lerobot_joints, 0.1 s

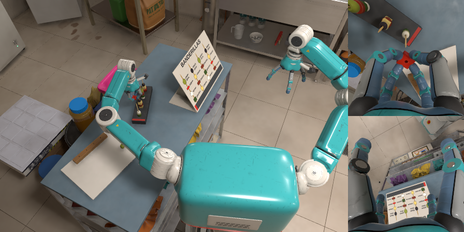R joints 116 55 -69 78 -62 115 146, 440 -205 435, 0 0 -100, 0 100 0, 126, tips 0 -73 123, 72 0 123, 0 72 123, -72 0 123. L joints 69 77 -53 72 -88 99 -91, 502 513 196, 1 -1 -100, -19 -98 1, 19, tips 0 17 123, 16 0 123, 0 -16 123, -16 0 123. Torso joints 482. Base. Camera -491 124 1313, 61 11 -78, 12 -99 -5
{"right_j1.pos": 115.8, "right_j2.pos": 55.4, "right_j3.pos": -68.6, "right_j4.pos": 78.0, "right_j5.pos": -62.2, "right_j6.pos": 115.3, "right_j7.pos": 146.1, "right_grip.pos": 100, "right_thumb_x.pos": 0.0, "right_thumb_y.pos": -72.6, "right_thumb_z.pos": 123.2, "right_index_x.pos": 72.4, "right_index_y.pos": 0.0, "right_index_z.pos": 123.3, "right_middle_x.pos": 0.0, "right_middle_y.pos": 72.4, "right_middle_z.pos": 123.3, "right_ring_x.pos": -72.4, "right_ring_y.pos": 0.0, "right_ring_z.pos": 123.3, "left_j1.pos": 68.6, "left_j2.pos": 76.6, "left_j3.pos": -53.1, "left_j4.pos": 71.7, "left_j5.pos": -88.5, "left_j6.pos": 99.4, "left_j7.pos": -90.5, "left_grip.pos": 15, "left_thumb_x.pos": 0.0, "left_thumb_y.pos": 16.5, "left_thumb_z.pos": 123.4, "left_index_x.pos": 16.1, "left_index_y.pos": 0.0, "left_index_z.pos": 122.8, "left_middle_x.pos": 0.0, "left_middle_y.pos": -15.9, "left_middle_z.pos": 122.9, "left_ring_x.pos": -16.4, "left_ring_y.pos": 0.0, "left_ring_z.pos": 123.2, "t1.pos": 482.2, "forward.pos": 0.0, "left.pos": 0.0, "turn_left.pos": 0.0}

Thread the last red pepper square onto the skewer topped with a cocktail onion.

{"right_j1.pos": 115.8, "right_j2.pos": 55.4, "right_j3.pos": -68.6, "right_j4.pos": 78.0, "right_j5.pos": -62.2, "right_j6.pos": 115.3, "right_j7.pos": 146.1, "right_grip.pos": 100, "right_thumb_x.pos": 0.0, "right_thumb_y.pos": -72.5, "right_thumb_z.pos": 123.2, "right_index_x.pos": 72.3, "right_index_y.pos": 0.0, "right_index_z.pos": 123.3, "right_middle_x.pos": 0.0, "right_middle_y.pos": 72.3, "right_middle_z.pos": 123.3, "right_ring_x.pos": -72.3, "right_ring_y.pos": 0.0, "right_ring_z.pos": 123.3, "left_j1.pos": 67.0, "left_j2.pos": 76.3, "left_j3.pos": -53.3, "left_j4.pos": 72.0, "left_j5.pos": -88.8, "left_j6.pos": 97.7, "left_j7.pos": -90.4, "left_grip.pos": 3, "left_thumb_x.pos": 0.0, "left_thumb_y.pos": 4.5, "left_thumb_z.pos": 117.6, "left_index_x.pos": 1.2, "left_index_y.pos": 0.0, "left_index_z.pos": 114.9, "left_middle_x.pos": 0.0, "left_middle_y.pos": 0.8, "left_middle_z.pos": 114.3, "left_ring_x.pos": 0.4, "left_ring_y.pos": 0.0, "left_ring_z.pos": 114.9, "t1.pos": 482.2, "forward.pos": 0.0, "left.pos": 0.0, "turn_left.pos": 0.0}
